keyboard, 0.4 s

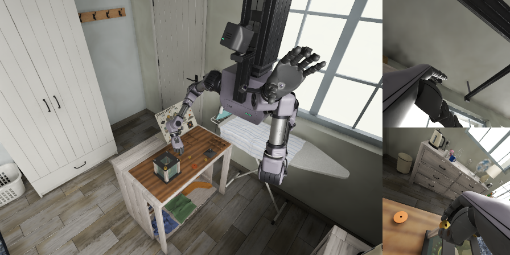R -82 1117 1149, -1 100 0, 46 0 -89, 16, tips 15 29 124, 22 59 125, 5 61 125, -12 42 56, -28 40 51. L 213 196 443, -27 -25 -93, -38 91 -14, 96, tips 15 12 123, 26 -105 124, 5 -106 125, -16 -106 122, -40 -102 103. Base. Camera 1322, 0 61 79, 100 0 0

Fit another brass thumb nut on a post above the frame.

R> a10 r10 s19 q34 x15
